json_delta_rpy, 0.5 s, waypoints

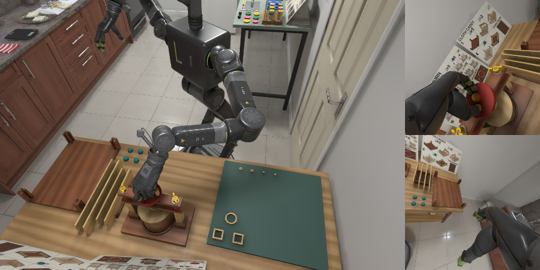R 272 -318 437, 0 0 -100, 100 0 0, 96, tips 15 -12 123, 21 106 124, 4 106 125, -13 107 122, -28 104 102. L 566 381 261, 0 1 -100, -99 -13 0, 33, tips 15 -23 124, 24 -70 125, 6 -71 125, -10 -40 66, -22 -40 59. Base. Camera 696 861 1042, -42 -52 -74, -74 67 -4

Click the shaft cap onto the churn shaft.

{"right": {"rotation": {"roll": 0.1, "pitch": 0.0, "yaw": 0.0}}, "left": {"position": {"x": -4.2, "y": 0.1, "z": 47.3}, "rotation": {"roll": 0.0, "pitch": 0.3, "yaw": 0.0}, "thumb": {"thumb_x": 0.4, "thumb_y": 0.3, "thumb_z": 0.0}, "index": {"index_x": 0.3, "index_y": -0.6, "index_z": 0.0}, "middle": {"middle_x": 0.0, "middle_y": -0.2, "middle_z": 0.0}, "ring": {"ring_x": 0.0, "ring_y": -0.1, "ring_z": 0.5}, "little": {"little_x": 1.0, "little_y": 1.0, "little_z": 0.9}}, "base": {"forward": -0.1, "left": 0.1, "turn_left": 0.0}}
